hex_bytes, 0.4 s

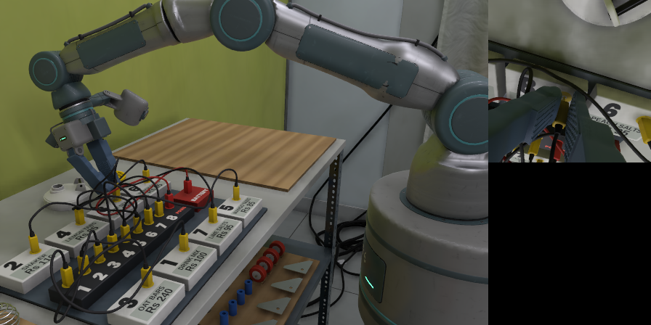R -262 371 819, 38 91 -17, 39 1 92, 10. Base. Camera 1283, 0 36 93, 100 0 0

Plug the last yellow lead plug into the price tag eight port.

828801863803848801FFF800800800
